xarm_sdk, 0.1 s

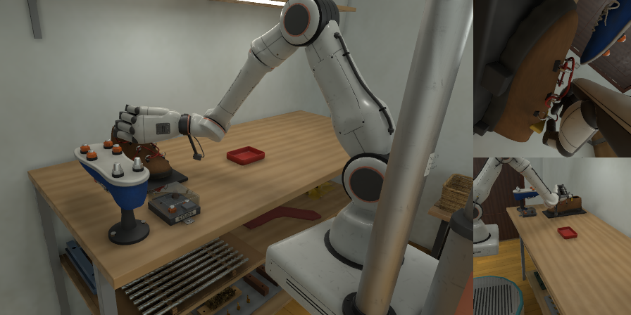R 748 306 147, 95 31 0, -31 95 0, 3, tips 24 49 154, 25 85 157, 8 61 105, -14 57 93, -30 56 83. Base. Camera -253 597 445, 75 -55 -37, -58 -82 4
arm.set_servo_cartesian([747.7, 306.4, 146.7, -44.3, 89.7, -26.5])
arm.set_gripper_position(19)
arm.move_thumb(24.4, 48.7, 154.4)
arm.move_index(25.4, 84.8, 156.9)
arm.move_middle(8.5, 61.3, 104.8)
arm.move_ring(-13.9, 56.8, 93.2)
arm.move_little(-30.4, 56.2, 83.2)
base.move(0.0, 0.0, 0.0)

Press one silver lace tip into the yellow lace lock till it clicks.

arm.set_servo_cartesian([740.2, 303.4, 149.5, -41.4, 89.7, -23.6])
arm.set_gripper_position(17)
arm.move_thumb(24.5, 48.8, 154.4)
arm.move_index(25.3, 84.0, 156.8)
arm.move_middle(8.3, 61.6, 105.3)
arm.move_ring(-13.9, 57.2, 94.1)
arm.move_little(-30.4, 55.2, 84.2)
